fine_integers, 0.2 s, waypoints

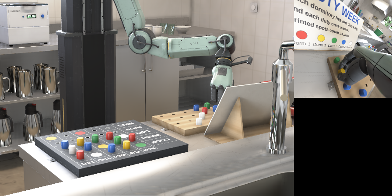R 533 242 21, 0 0 -100, 64 -77 0, 13, tips 20 39 148, 31 71 150, 9 71 150, -13 49 75. Camera 1855 -1032 511, -80 55 -24, 57 82 1
53275,24167,2093,-29498,-10714,-43,1270,2016,3928,14815,3076,7095,14952,858,7122,14962,-1343,4856,7544

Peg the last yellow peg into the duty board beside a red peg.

53279,24176,2783,-29498,-10713,-44,4,2107,5483,14346,2950,6316,14699,743,6226,14666,-1343,4856,7243
